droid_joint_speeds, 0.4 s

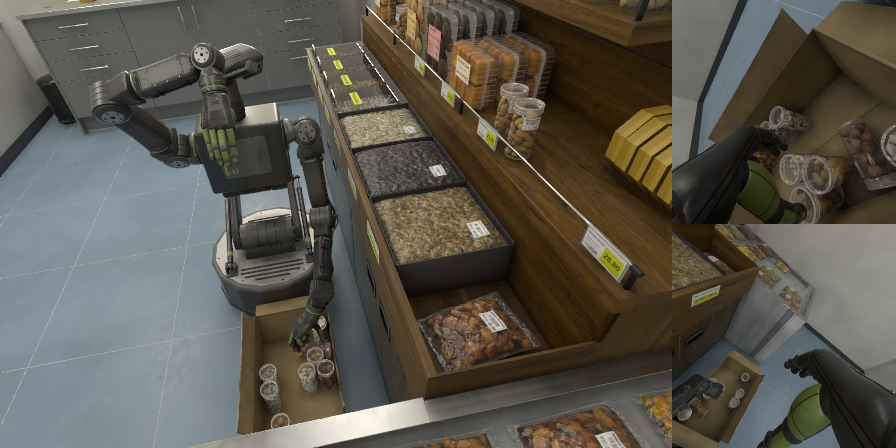R joints 145 15 -87 90 -72 97 -103, 360 13 919, 0 0 -100, 100 0 0, 96, tips 15 -12 123, 21 106 124, 4 106 125, -13 107 122, -28 104 102. L joints 20 3 -15 60 35 -58 -91, 503 107 204, 30 17 -94, -10 98 15, 73, tips 15 -3 124, 24 -91 125, 6 -91 125, -10 -41 66, -21 -39 60. Torso joints 15. Camera 1291 162 1419, -75 8 -66, 17 98 -8

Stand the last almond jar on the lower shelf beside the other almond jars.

[0.00, 0.00, 0.00, 0.00, 0.00, 0.00, 0.00, 0.00, 0.000, 0.000, 0.000, 0.000, 0.000, 0.000, 0.000, 0.000, 0.000, 0.000, 0.000, 0.000, 0.000, 0.000, 0.000, 0.19, 0.04, -0.18, -0.67, 0.43, 0.38, -0.50, 0.24, 0.000, 0.000, 0.000, 0.000, 0.000, 0.000, 0.000, 0.000, 0.000, 0.000, 0.000, 0.000, 0.000, 0.000, 0.000, -0.001]
